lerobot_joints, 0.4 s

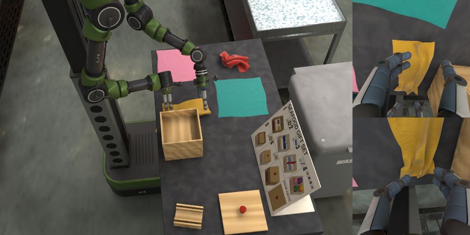R joints -21 -27 101 39 -65 96, 251 -93 77, 0 -4 -100, 2 -100 4, 46, tips 0 -9 145, 12 54 147, -12 54 147. L joints -34 9 66 42 -54 109, 433 -98 79, 0 -6 -100, 7 -100 6, 66, tips 0 75 145, 12 -8 147, -12 -8 147. Torso joints 842. Base. Camera 300 -1272 1566, -1 58 -81, 99 -8 -7
{"right_j1.pos": -21.1, "right_j2.pos": -26.8, "right_j3.pos": 101.2, "right_j4.pos": 39.3, "right_j5.pos": -65.5, "right_j6.pos": 95.9, "right_grip.pos": 37, "right_thumb_x.pos": 0.0, "right_thumb_y.pos": -9.4, "right_thumb_z.pos": 145.5, "right_index_x.pos": 11.5, "right_index_y.pos": 53.9, "right_index_z.pos": 146.5, "right_middle_x.pos": -11.5, "right_middle_y.pos": 53.7, "right_middle_z.pos": 147.0, "left_j1.pos": -34.1, "left_j2.pos": 9.1, "left_j3.pos": 66.5, "left_j4.pos": 42.2, "left_j5.pos": -53.6, "left_j6.pos": 109.3, "left_grip.pos": 52, "left_thumb_x.pos": 0.0, "left_thumb_y.pos": 74.7, "left_thumb_z.pos": 145.4, "left_index_x.pos": 11.5, "left_index_y.pos": -8.1, "left_index_z.pos": 146.7, "left_middle_x.pos": -11.5, "left_middle_y.pos": -8.2, "left_middle_z.pos": 146.8, "t1.pos": 841.8, "forward.pos": 0.0, "left.pos": 0.0, "turn_left.pos": 0.0}

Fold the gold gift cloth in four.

{"right_j1.pos": -34.0, "right_j2.pos": -23.9, "right_j3.pos": 95.1, "right_j4.pos": 37.4, "right_j5.pos": -56.0, "right_j6.pos": 104.8, "right_grip.pos": 37, "right_thumb_x.pos": 0.0, "right_thumb_y.pos": -9.3, "right_thumb_z.pos": 145.5, "right_index_x.pos": 11.5, "right_index_y.pos": 53.4, "right_index_z.pos": 147.0, "right_middle_x.pos": -11.5, "right_middle_y.pos": 54.1, "right_middle_z.pos": 146.9, "left_j1.pos": -29.7, "left_j2.pos": 6.2, "left_j3.pos": 64.9, "left_j4.pos": 48.4, "left_j5.pos": -50.0, "left_j6.pos": 102.2, "left_grip.pos": 52, "left_thumb_x.pos": 0.0, "left_thumb_y.pos": 74.8, "left_thumb_z.pos": 145.3, "left_index_x.pos": 11.5, "left_index_y.pos": -8.3, "left_index_z.pos": 146.3, "left_middle_x.pos": -11.5, "left_middle_y.pos": -8.5, "left_middle_z.pos": 146.4, "t1.pos": 841.8, "forward.pos": 0.0, "left.pos": -0.1, "turn_left.pos": 0.0}
